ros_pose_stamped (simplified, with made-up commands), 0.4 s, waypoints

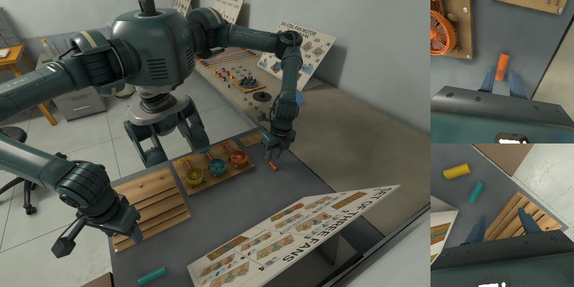R 425 -388 93, 0 0 -100, -83 -55 0, 67. L 488 144 26, -1 -1 -100, 32 95 -1, 29. Base. Camera 730 -356 592, -54 48 -69, 67 74 -2
right_pose: {position: {x: 0.4255, y: -0.3881, z: 0.0927}, orientation: {x: -0.882, y: 0.472, z: -0.002, w: 0.001}}
right_gripper: {position: 0.0667}
left_pose: {position: {x: 0.4884, y: 0.1438, z: 0.0256}, orientation: {x: -0.160, y: -0.987, z: 0.004, w: 0.002}}
left_gripper: {position: 0.0287}
base: {forward: 0.0000, left: 0.0000, turn_left: 0.000}

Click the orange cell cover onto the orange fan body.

right_pose: {position: {x: 0.4255, y: -0.3879, z: 0.0927}, orientation: {x: -0.882, y: 0.472, z: -0.001, w: 0.001}}
left_pose: {position: {x: 0.4894, y: 0.1431, z: 0.0010}, orientation: {x: -0.159, y: -0.987, z: 0.004, w: 0.002}}
base: {forward: -0.0001, left: 0.0000, turn_left: 0.000}
